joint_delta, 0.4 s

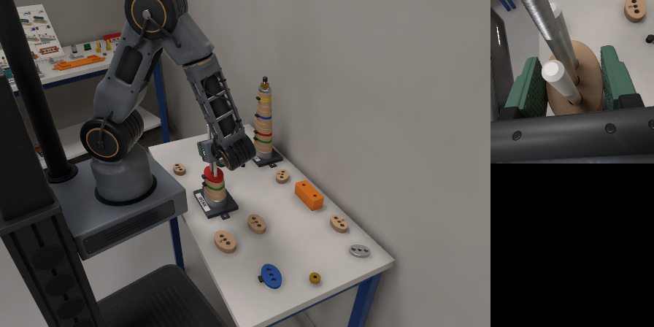R joints 47 22 139 50 77 16, 300 -49 203, 20 88 -42, 98 -21 1, 52. Torso joints 476. Base. Camera -155 -781 723, 51 65 -56, 79 -62 0

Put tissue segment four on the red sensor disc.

R499626475522433419498 B500500500
